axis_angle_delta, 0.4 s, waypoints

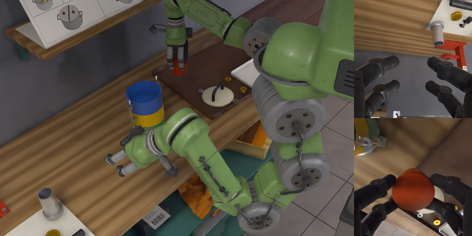R 600 -180 184, 0 -1 -100, 40 -92 1, 42, tips 19 -28 147, 18 30 147, -18 29 147, -18 -28 147. L 421 321 277, 75 1 -67, -2 100 0, 35, tips 18 26 147, 18 -26 146, -18 -26 146, -18 26 146. Base. Camera -103 784 997, 45 -59 -67, -83 -56 -6

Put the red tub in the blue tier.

right position: 1.9 14.9 7.1; rotation: 0.03 0.05 1.00 10.3; gripper: 2.8; thumb: 0.0 0.5 -0.1; index: 0.0 -0.7 -0.1; middle: 0.0 -0.5 -0.1; ring: 0.0 0.6 -0.1
left position: 0.0 0.1 0.0; gripper: 3.6; thumb: 0.0 0.1 0.0; index: 0.0 0.0 0.1; middle: 0.0 0.0 0.1; ring: 0.0 0.0 0.1
base: 0.0 0.0 0.0
